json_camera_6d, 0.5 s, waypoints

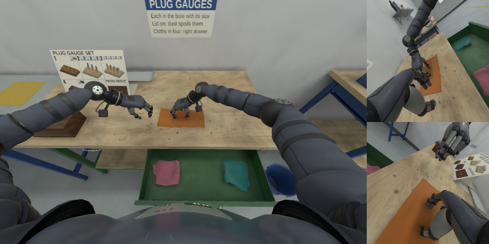R -16 -34 735, -1 58 81, -100 -3 1, 50, tips 15 14 124, 23 79 126, 7 79 125, -10 40 66, -22 40 59. L -197 -31 617, 14 54 83, -95 31 -4, 34, tips 14 -23 124, 24 -72 125, 7 -71 125, -10 -40 66, -22 -39 59. Base. Head 0 54. Camera 1493, 0 -58 -81
{"right": {"position": [-0.016, -0.034, 0.735], "rotation": [-0.033, 0.814, -0.580, -0.999, -0.033, 0.011], "gripper": 0.050, "thumb": [0.015, 0.014, 0.124], "index": [0.023, 0.079, 0.126], "middle": [0.007, 0.079, 0.125], "ring": [-0.010, 0.040, 0.066], "little": [-0.022, 0.040, 0.059]}, "left": {"position": [-0.197, -0.031, 0.617], "rotation": [0.275, 0.780, -0.562, -0.950, 0.309, -0.037], "gripper": 0.034, "thumb": [0.014, -0.023, 0.124], "index": [0.024, -0.072, 0.125], "middle": [0.007, -0.071, 0.125], "ring": [-0.010, -0.040, 0.066], "little": [-0.022, -0.039, 0.059]}, "base": [0.000, 0.000, 0.000], "head": [0.002, 0.949]}

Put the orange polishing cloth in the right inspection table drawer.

{"right": {"position": [-0.016, -0.032, 0.737], "rotation": [-0.033, 0.813, -0.582, -0.999, -0.034, 0.010], "gripper": 0.022, "thumb": [0.016, 0.032, 0.122], "index": [0.023, 0.068, 0.124], "middle": [0.006, 0.069, 0.124], "ring": [-0.010, 0.040, 0.060], "little": [-0.020, 0.040, 0.056]}, "left": {"position": [-0.197, -0.031, 0.617], "rotation": [0.275, 0.780, -0.562, -0.950, 0.309, -0.037], "gripper": 0.034, "thumb": [0.015, -0.022, 0.124], "index": [0.024, -0.072, 0.125], "middle": [0.007, -0.071, 0.125], "ring": [-0.010, -0.041, 0.066], "little": [-0.021, -0.039, 0.059]}, "base": [0.000, 0.000, 0.000], "head": [0.001, 0.949]}
